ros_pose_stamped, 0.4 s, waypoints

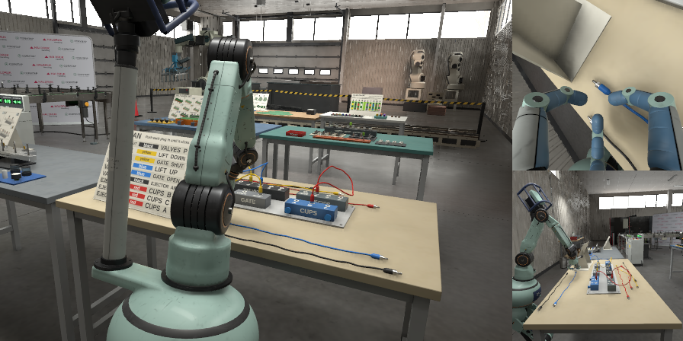R 328 221 60, -2 57 -82, 3 -82 -57, 34, tips 0 -25 133, 22 13 133, -22 13 133. Base. Camera -711 -432 510, 88 39 -25, 41 -91 3
pose: {position: {x: 0.3276, y: 0.2213, z: 0.0599}, orientation: {x: -0.954, y: -0.017, z: 0.007, w: 0.301}}
gripper: {position: 0.0341}
thumb: {thumb_x: 0.0000, thumb_y: -0.0247, thumb_z: 0.1328}
index: {index_x: 0.0218, index_y: 0.0128, index_z: 0.1327}
middle: {middle_x: -0.0218, middle_y: 0.0126, middle_z: 0.1329}
base: {forward: 0.0000, left: 0.0000, turn_left: 0.000}

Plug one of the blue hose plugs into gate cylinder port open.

pose: {position: {x: 0.3269, y: 0.2294, z: 0.0335}, orientation: {x: -0.954, y: -0.017, z: 0.004, w: 0.301}}
index: {index_x: 0.0217, index_y: 0.0128, index_z: 0.1328}
middle: {middle_x: -0.0217, middle_y: 0.0126, middle_z: 0.1329}
base: {forward: -0.0001, left: 0.0000, turn_left: 0.000}
